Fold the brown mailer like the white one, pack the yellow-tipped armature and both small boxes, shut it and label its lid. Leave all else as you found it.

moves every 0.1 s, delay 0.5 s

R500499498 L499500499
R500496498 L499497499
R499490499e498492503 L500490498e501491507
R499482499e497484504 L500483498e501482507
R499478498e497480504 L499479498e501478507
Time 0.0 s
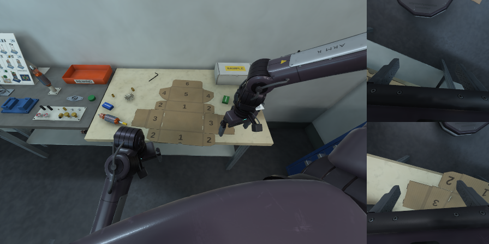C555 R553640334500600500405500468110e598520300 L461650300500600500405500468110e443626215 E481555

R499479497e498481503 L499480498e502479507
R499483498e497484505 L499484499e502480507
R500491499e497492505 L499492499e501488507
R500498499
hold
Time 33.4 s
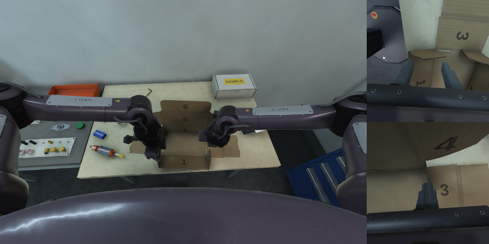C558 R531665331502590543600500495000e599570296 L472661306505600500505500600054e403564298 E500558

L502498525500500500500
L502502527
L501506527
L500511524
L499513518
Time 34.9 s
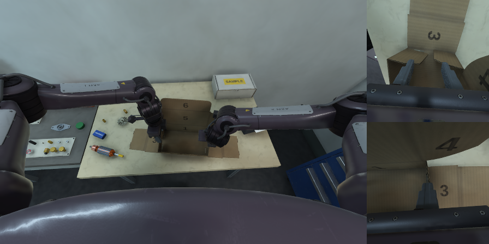C558 R530665331502590543600500495000e598570296 L472662330506600499504501600053e408563302 E500558

R511486493496502500507e508490497 L499507503503501500500
R522471488492503500500e518480492
R536476488490502501500e530478480
R548492488488501501500
R553503489487500501495
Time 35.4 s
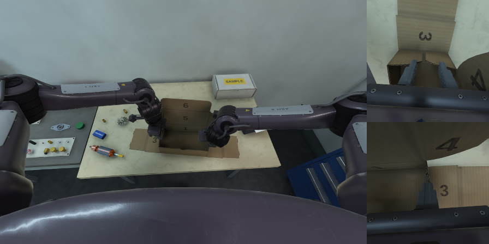C558 R530665331502590543600500495000e598570296 L472663334506600505507494600042e408563301 E500558

R552509491487499501500
R549517492486498500500
R544524494486497500500
R535529496488497501500
R526532498490498500500
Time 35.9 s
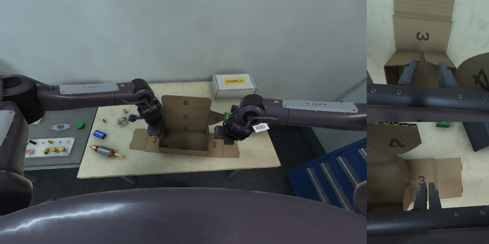C558 R548657325502596527600500492000e611561288 L472663335506600508508492599043e407563301 E500558

R514533498494499500500
R504530500e491510510
R500518500
R499505500
hold
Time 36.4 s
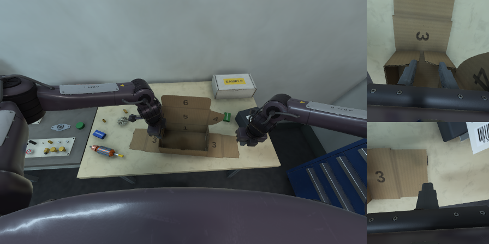C558 R572669321500600503600500496000e619561276 L472663335506600508508491599043e407563301 E500558

hold
hold
hold
R499499501
hold
